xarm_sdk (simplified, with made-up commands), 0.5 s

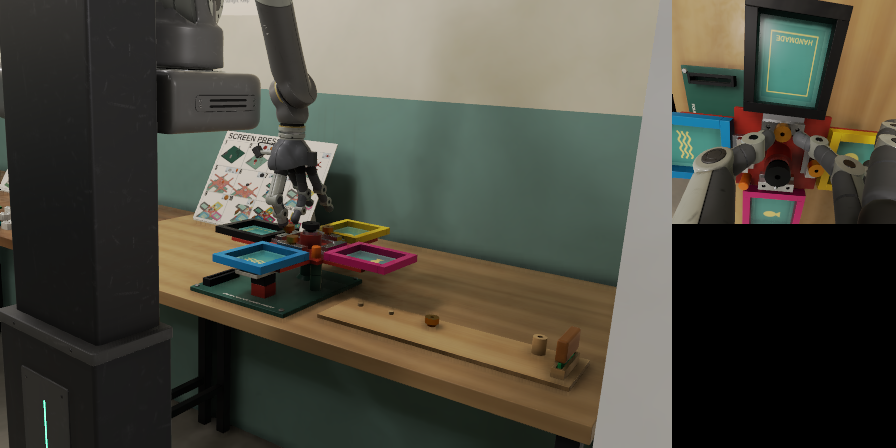R 538 173 941, 1 0 -100, 100 7 1, 24, tips 0 -25 176, 30 123 159, 0 22 178, -30 119 162. Base. Camera -595 -775 1267, 79 57 -22, 59 -80 5
arm.set_servo_cartesian([537.6, 173.1, 941.0, 179.7, 0.1, 94.1])
arm.set_gripper_position(132)
arm.move_thumb(0.0, -24.6, 176.2)
arm.move_index(30.3, 122.6, 158.9)
arm.move_middle(0.0, 22.4, 178.1)
arm.move_ring(-30.3, 118.7, 162.2)
base.move(0.0, 0.0, 0.0)

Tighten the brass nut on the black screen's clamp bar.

arm.set_servo_cartesian([536.3, 175.5, 941.8, 179.9, -0.1, 158.0])
arm.set_gripper_position(134)
arm.move_thumb(0.0, -25.0, 176.1)
arm.move_index(30.3, 125.4, 156.2)
arm.move_middle(0.0, 23.1, 178.3)
arm.move_ring(-30.3, 124.3, 156.5)
